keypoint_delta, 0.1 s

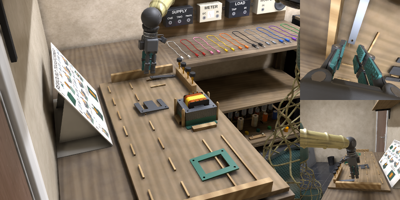R -41 640 1382, -11 99 -3, 27 0 -96, 30. Camera 728, -3 51 86, 100 5 0

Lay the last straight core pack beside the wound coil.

R500503499501500501501501501
